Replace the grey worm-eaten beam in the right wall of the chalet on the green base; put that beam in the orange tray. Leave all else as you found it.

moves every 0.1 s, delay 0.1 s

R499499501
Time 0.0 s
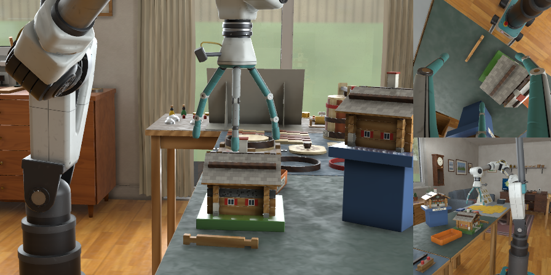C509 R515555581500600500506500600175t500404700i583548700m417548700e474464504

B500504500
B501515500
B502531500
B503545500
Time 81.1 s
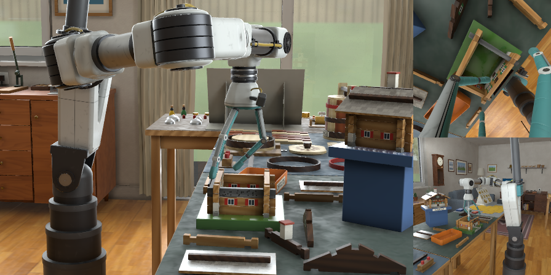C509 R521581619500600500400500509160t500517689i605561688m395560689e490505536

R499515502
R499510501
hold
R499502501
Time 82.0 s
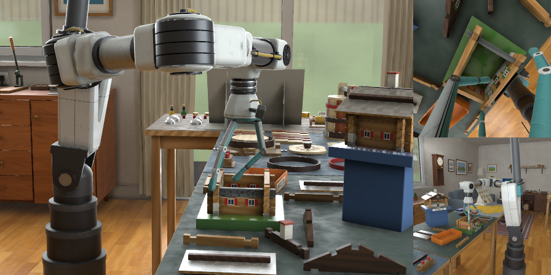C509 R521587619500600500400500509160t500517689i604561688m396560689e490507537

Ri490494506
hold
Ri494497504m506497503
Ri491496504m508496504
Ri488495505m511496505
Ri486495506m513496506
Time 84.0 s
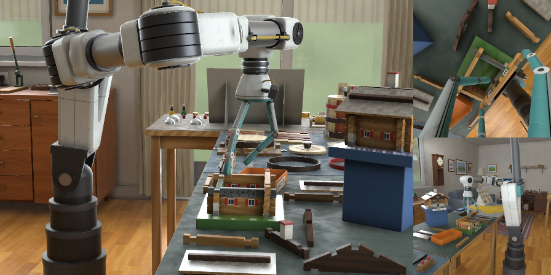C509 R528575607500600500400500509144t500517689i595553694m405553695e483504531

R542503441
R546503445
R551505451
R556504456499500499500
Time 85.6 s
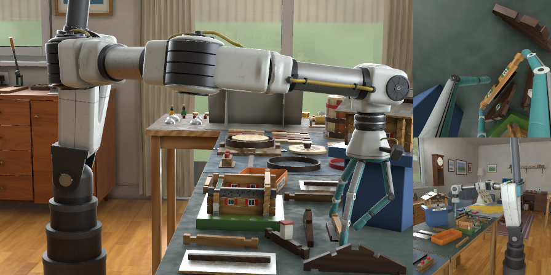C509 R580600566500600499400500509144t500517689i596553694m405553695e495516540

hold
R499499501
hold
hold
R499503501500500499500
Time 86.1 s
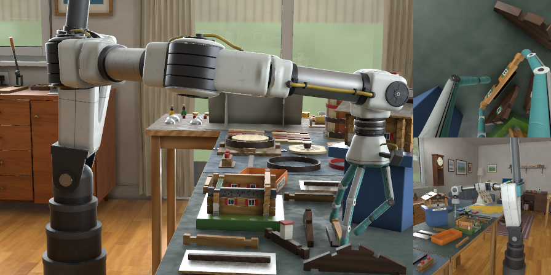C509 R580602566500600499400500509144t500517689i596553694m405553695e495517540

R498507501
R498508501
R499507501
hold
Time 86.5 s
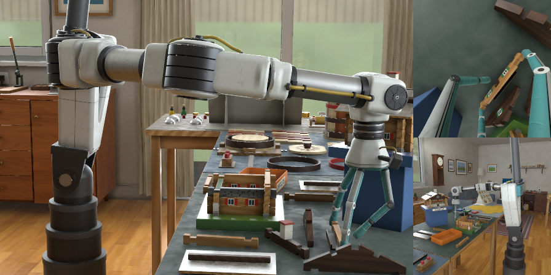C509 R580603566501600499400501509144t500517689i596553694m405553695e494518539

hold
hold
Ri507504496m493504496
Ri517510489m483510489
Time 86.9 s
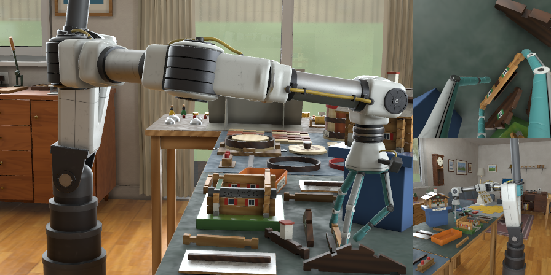C509 R580605566501600500400501509144t500517689i596553694m405553695e495518539

Ri522513484m478513484
Ri511507492m489507492
Ri497499502m503499502
Ri491496506m509496506
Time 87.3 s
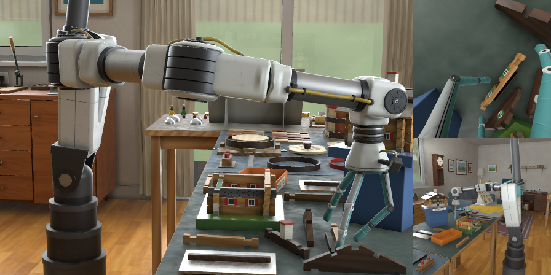C509 R580605566501600499400501509175t500517689i615565681m385565682e495518540

Ri492496506m508496505
hold
hold
R499490501
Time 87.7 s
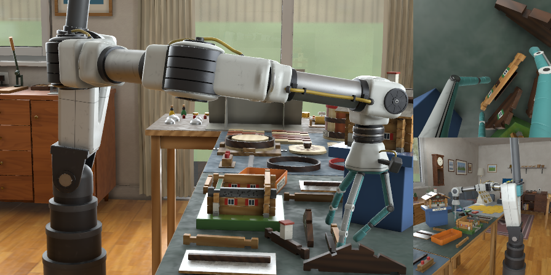C509 R580605566501600499400501509161t500517689i606560688m395560688e495518540

R498481501
R497466501
R493455502
R486448504
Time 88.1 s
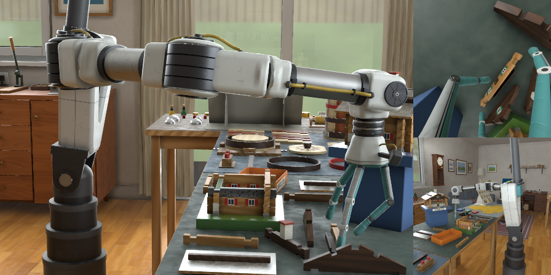C509 R580599566501600499400501509160t500517689i605560689m395560688e493515539

R476448507
R464457510e476482482
R452468513
R441479515500499501500
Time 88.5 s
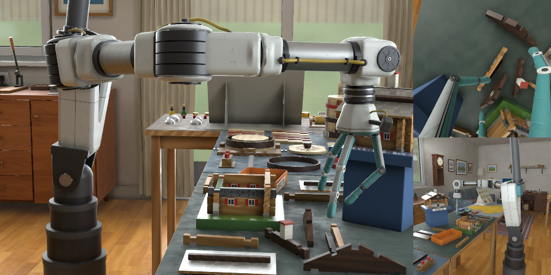C509 R574585568502600499400502509160t500517689i605560689m395560688e489510535

R435487518
R435491523
R439493530
R449493541e485496492
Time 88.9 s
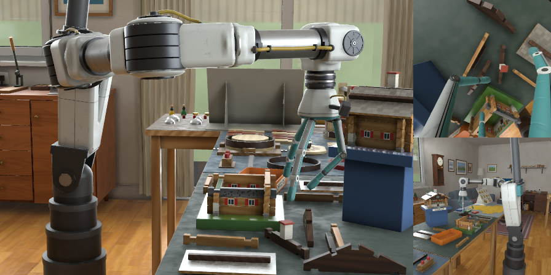C509 R554579572502600499400502508160t500517689i605560689m395560688e477508527

R459493551e499495500
R472493561e517492511
R482494567
R490494569
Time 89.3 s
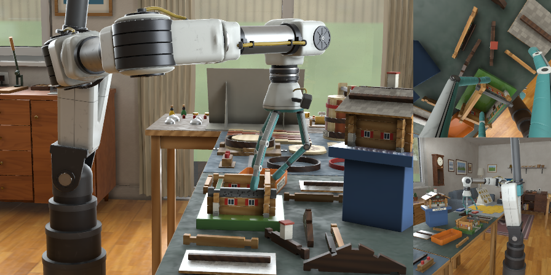C509 R540577587502600499400502508160t500517689i605560689m395560688e475506526

R494495568501500501500
R495496561
R496498551
R497502536
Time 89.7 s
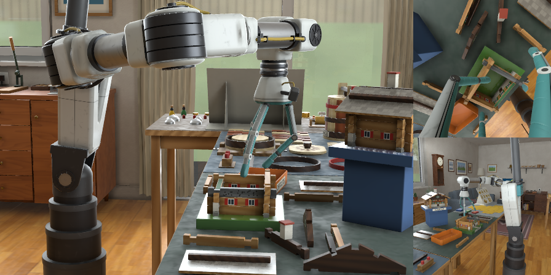C509 R537576608501600499400501508160t500517689i605560689m395560688e488504535

R497506522
hold
hold
R499500502500500500500
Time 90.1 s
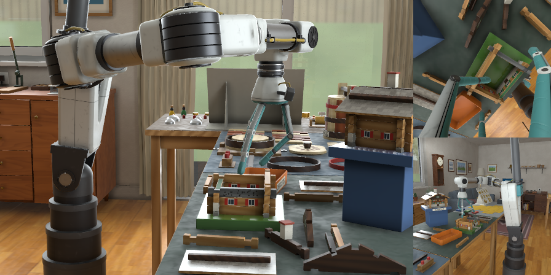C509 R536578617500600500400500508160t500517689i605560689m395560688e493504540

hold
hold
hold
Rt500477510i486493508m514492508
Rt500477509i485492508m517491509
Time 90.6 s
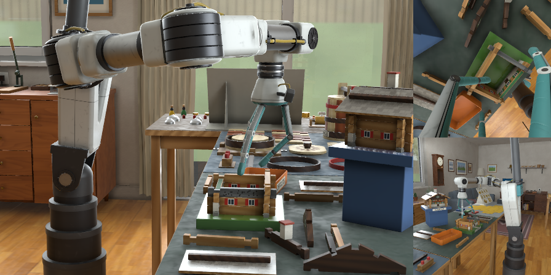C509 R536578618500600500400500508159t500516689i605560689m396560689e494504540

Rt500479507i479488510m523487511
Rt500486503i475486510m525486510
Ri475486509m525485508
Ri480488505m520488505
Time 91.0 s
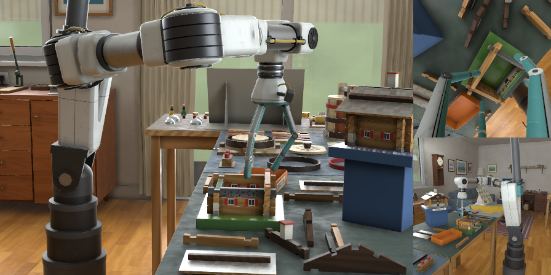C509 R536578618500600500400500508111t500487699i576544703m426543703e494504540

Rt500499500i487492502m514492502
Ri491495500m510494500
Ri491495499m508495499
Ri492495499m508496499
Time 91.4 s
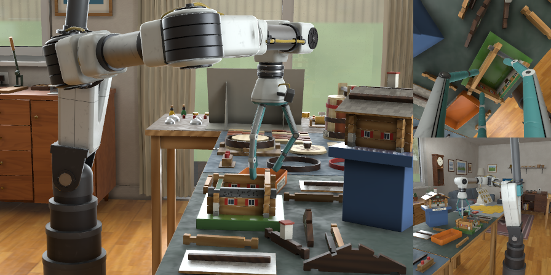C509 R536578618500600500400500508081t500485700i555532706m447531706e494504540

Ri492495498m508496498
Ri492495498m508496498
Ri492496498m507496498
Ri492495497m507495497
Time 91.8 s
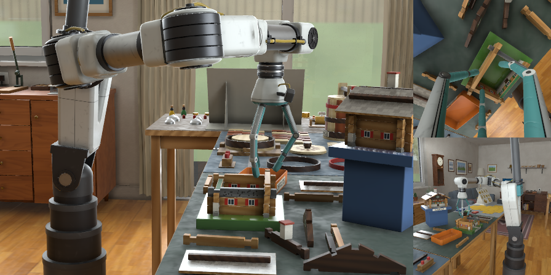C509 R536578618500600500400500508066t500485700i546526704m456526703e494504540

Ri492495497m507496497
Ri493496497m506496497
hold
hold
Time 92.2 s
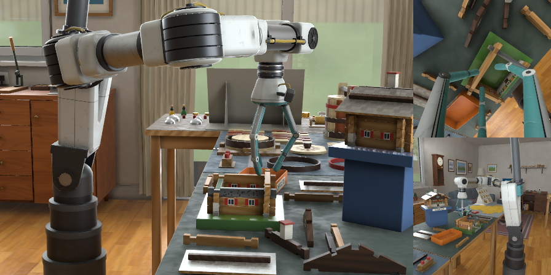C509 R536578618500600500400500508051t500485700i535520700m465520700e494504540

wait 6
R500507501e499500499
R500514501e500505499
R500519501e501507500
R500518501
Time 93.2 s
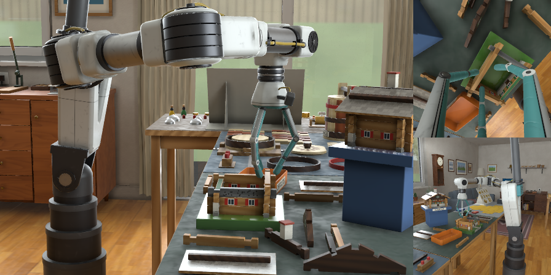C509 R536581618500600500400500508051t500485700i535520699m465520699e494505540

R499514501
R499510501500501500500
hold
hold
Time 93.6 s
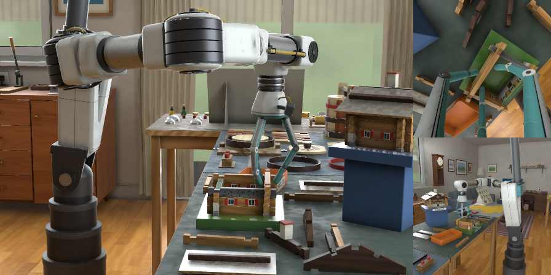C509 R536585618500600500400500509051t500485700i535520699m465520699e494506540

R499500501500500500500
R499499501
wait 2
Rt500509500i488493500m512494500
hold
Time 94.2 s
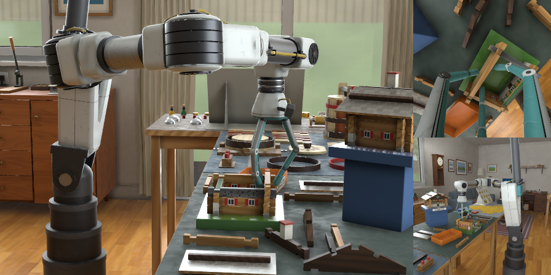C509 R536586618500600500400500509050t500485700i535520699m466520699e494507540

hold
Ri496498500m503498500
Rt500503499i496497500m503497500
Rt500505498i496496500m503495500
Rt500506497i496495499m503494499
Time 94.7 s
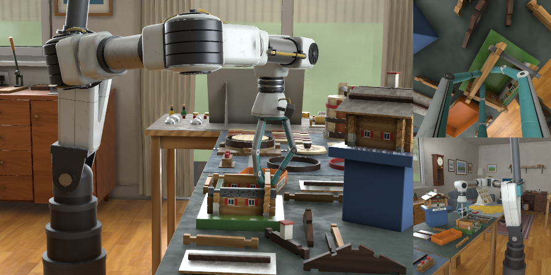C509 R536586618500600500400500509028t500492700i523514700m477514700e494507540

Rt500507496m503494499
Rt500508497i497495498
Rt500509497i498495497m502494498
hold
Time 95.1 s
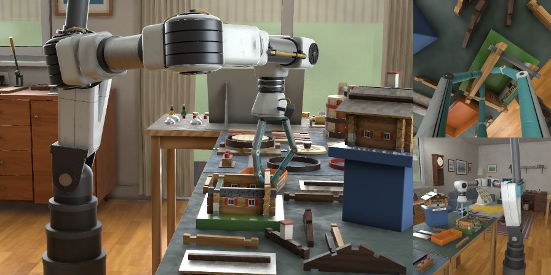C509 R536586617500600500400500509027t500493699i522514700m477514700e494507540

hold
hold
R499494501
R499489501
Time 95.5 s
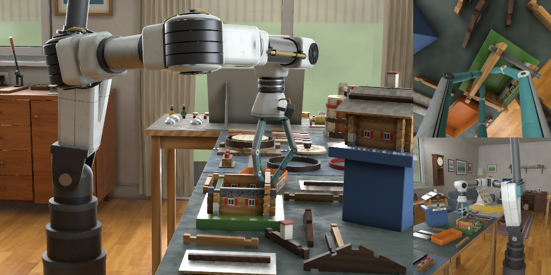C509 R536586618500600500400500509027t500493699i522514698m477513699e494506540

R499482499
R498478495
R496478483
R493481469
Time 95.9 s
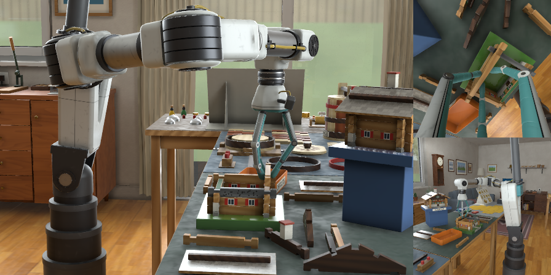C509 R536581616500600500400500509027t500493699i522514698m477513699e493505540

R490488452
R488496441
R487501434500500501500e448508464
R487503432
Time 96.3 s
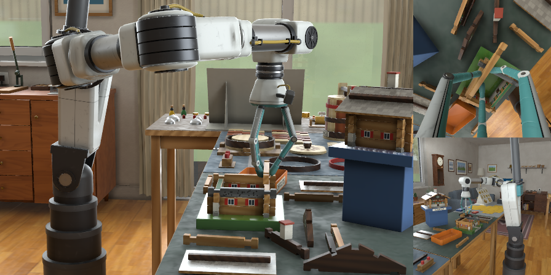C509 R533578598500600500400500509027t500493699i522514698m477513699e479506528

R488503433
R491503435499500501500
R500504440
R511504447
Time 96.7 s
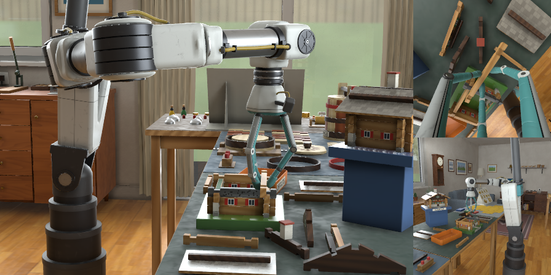C509 R531579579499600500400499509027t500493699i522514698m477513699e467508521

R525504459499500501500
R538503469
R551503480e532497514
R561503488e541494520
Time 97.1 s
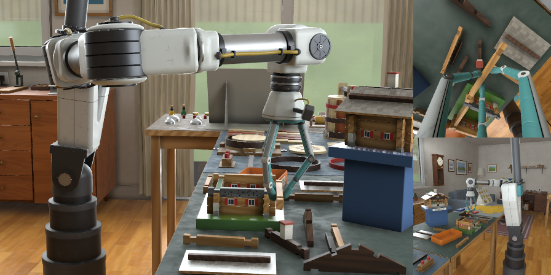C509 R539581565497600500400497509027t500493699i522514698m477513699e464510520

R567503493499500500500
R568503496
R565507497
R561512497
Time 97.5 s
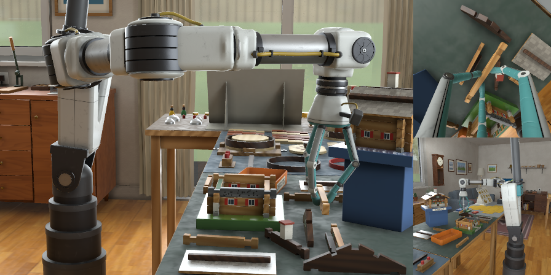C509 R561582563496600500400496509027t500493699i522514698m477513699e479508528

R552522497
R542531498
R528537499
R517538500500500500500
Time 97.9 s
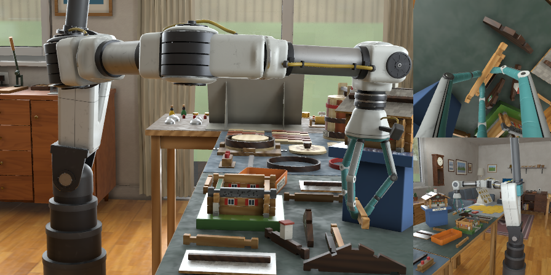C509 R578590562496600500400496509027t500493699i522514698m477513699e493511538

R508531500
R503522501
R500512501
R499504501499500499500
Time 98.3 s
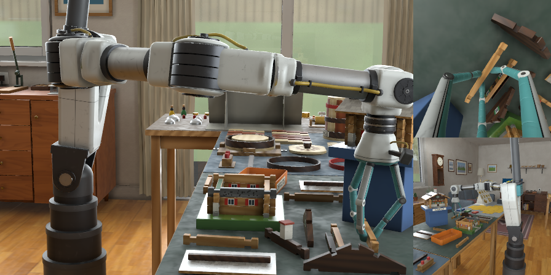C509 R581600562496600500400496509027t500493699i522514698m477513699e497516542

hold
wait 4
R498498502
hold
hold
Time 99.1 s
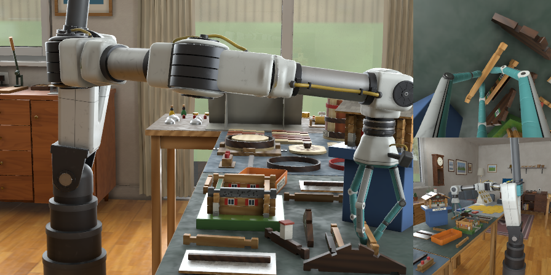C509 R581601562497600499400497509027t500493699i522514698m477513699e497517542

hold
R499503501501499498500
R498507501502499497500
R498509500502499497500
R498507500
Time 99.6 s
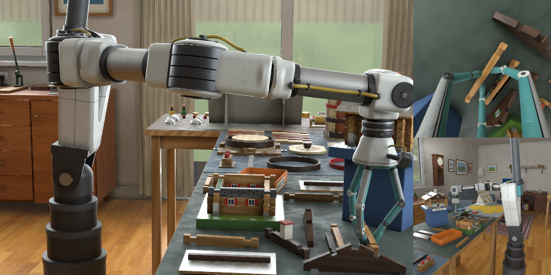C509 R581602562498600500400498508027t500493699i522514698m477513699e496518541

R499504501
hold
hold
R499499501
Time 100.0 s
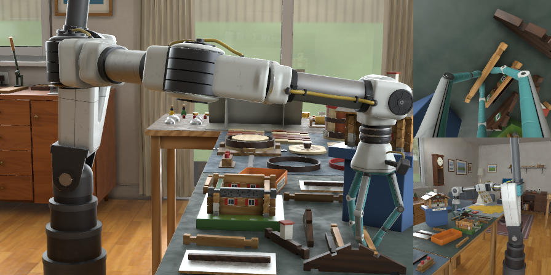C509 R581604562499600501400499508027t500493699i522514698m477513699e495519540

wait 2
Rt500488500i516510500m483510500
Rt500488499
Rt500488499i517510500m483510500
Rt500498500i505502500m496503499
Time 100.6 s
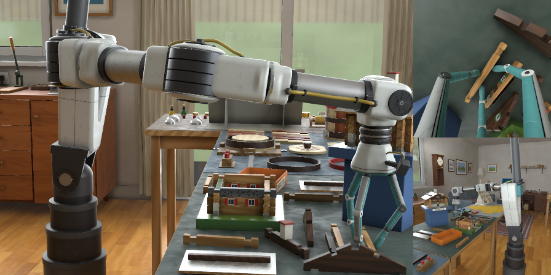C509 R581604562499600501400499508051t500484699i534521698m465520699e495519540

Rt500503501i498498501m503498500
Ri495497501m505497500
Ri496497501m504497501
hold
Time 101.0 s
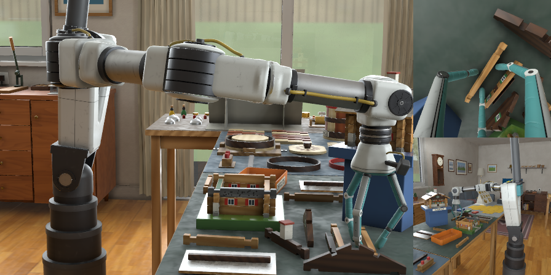C509 R581604562499600501400499508054t500484699i536521699m464521699e495519540

hold
Rm501500500
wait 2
R499491501
R498483501500499500500
R491475503500496500500
